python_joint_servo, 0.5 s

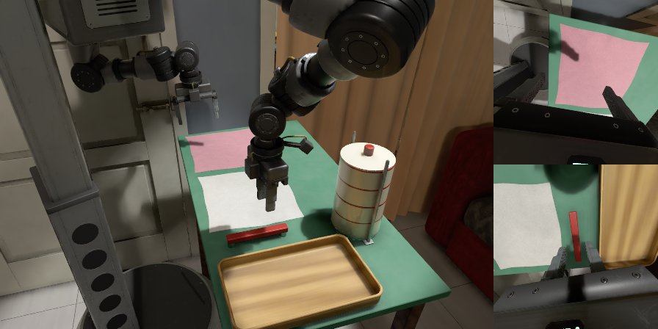R joints 58 63 -119 125 -44 -42 152, 234 -371 122, 0 0 -100, -25 -97 0, 36. L joints -2 10 -42 113 13 -102 95, 332 105 121, 9 0 -100, 90 -42 8, 110. Torso joints 945. Base. Camera -169 -852 625, 49 68 -54, 80 -60 -1
right.servo_j([1.012, 1.093, -2.073, 2.177, -0.772, -0.730, 2.659])
right.gripper.move(0.036)
left.servo_j([-0.029, 0.171, -0.737, 1.980, 0.226, -1.785, 1.664])
left.gripper.move(0.110)
torso.move(0.945)
base.move(0.000, 0.000, 0.000)

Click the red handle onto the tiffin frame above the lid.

right.servo_j([0.926, 1.054, -2.099, 2.121, -0.646, -0.776, 2.704])
left.servo_j([-0.028, 0.171, -0.738, 1.983, 0.225, -1.787, 1.666])
